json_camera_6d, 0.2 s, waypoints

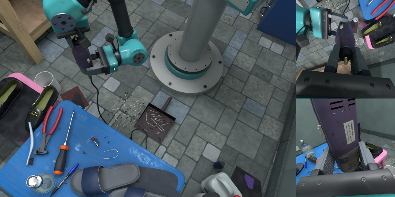R -224 -127 821, -92 28 -26, -37 -86 36, 53. L -224 -184 687, -7 41 91, -93 32 -21, 27. Camera 917, 7 -41 -91
{"right": {"position": [-0.224, -0.127, 0.821], "rotation": [0.122, -0.432, -0.893, -0.368, -0.856, 0.364], "gripper": 0.053}, "left": {"position": [-0.224, -0.184, 0.687], "rotation": [0.373, 0.856, -0.357, -0.925, 0.316, -0.210], "gripper": 0.027}}

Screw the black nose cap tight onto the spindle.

{"right": {"position": [-0.224, -0.127, 0.820], "rotation": [0.126, -0.433, -0.892, -0.368, -0.856, 0.364], "gripper": 0.013}, "left": {"position": [-0.224, -0.184, 0.687], "rotation": [-0.070, 0.908, -0.413, -0.995, -0.091, -0.031], "gripper": 0.019}}
